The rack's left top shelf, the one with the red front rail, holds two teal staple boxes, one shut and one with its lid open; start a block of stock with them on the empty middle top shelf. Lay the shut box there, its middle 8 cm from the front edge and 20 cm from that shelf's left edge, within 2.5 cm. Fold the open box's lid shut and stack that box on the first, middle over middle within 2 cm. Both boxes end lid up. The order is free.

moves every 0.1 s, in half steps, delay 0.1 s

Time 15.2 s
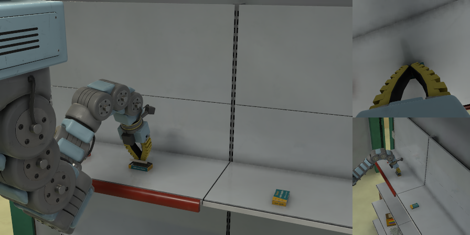C517 R472637570516592536591500459000e430604507

R497516497
R499510499
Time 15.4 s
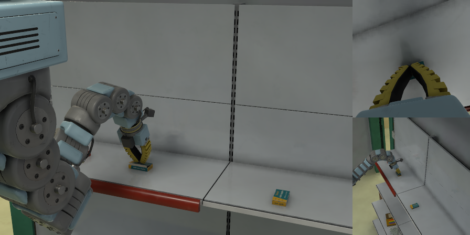C517 R471639570517592536591500459000e429605506

R499502499
R499494499
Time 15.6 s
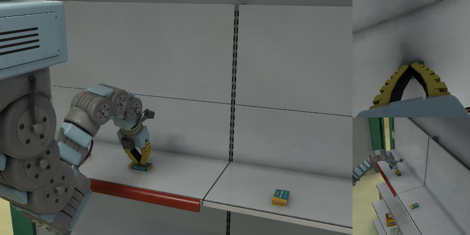C517 R471640570517592536591500459000e429606506

R497484497500500500540
R500478497500500500540
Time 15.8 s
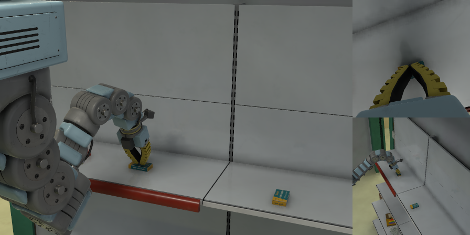C517 R471639569517592536591500459000e429605506

R500480497500500500540
R499488499500500500540
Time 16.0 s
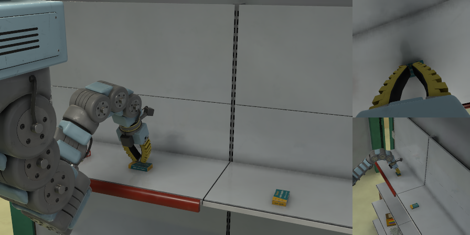C517 R471636569517592536591500459025e429604507

R497496500500500500540
R499500501500500500538
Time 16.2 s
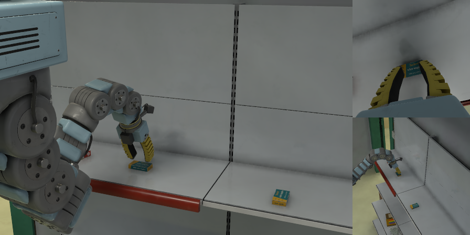C517 R471635569517592536591500459053e429603507

hold
hold
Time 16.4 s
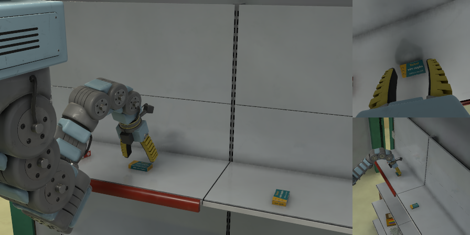C517 R471635569517592537591500459081e429603507

hold
R503508503
